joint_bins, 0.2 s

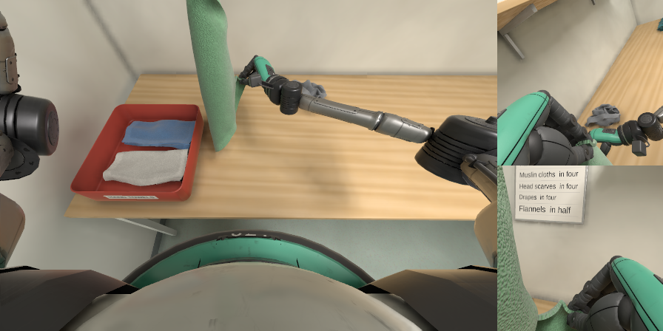R joints 66 35 -83 93 163 30 -57, 625 19 1015, 47 63 -62, 83 -8 55, 0, tips 15 35 125, 21 48 125, 3 48 127, -13 47 122, -28 49 109. L joints 71 32 -24 108 79 -92 16, 461 73 1281, 5 -32 -94, -69 68 -27, 0, tips 15 -37 125, 21 -50 125, 4 -50 127, -12 -47 122, -28 -49 109. Torso joints 315. Base. Head 0 57. Camera 94 0 1354, 49 0 -87, 0 -100 0

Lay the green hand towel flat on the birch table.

154 127 101 124 130 125 134 0 128 128 128 128 128 128 128 128 128 128 128 128 128 128 128 124 130 129 135 132 127 121 0 128 128 128 128 128 128 128 128 128 128 128 128 128 128 128 128 128 128 128 128 128
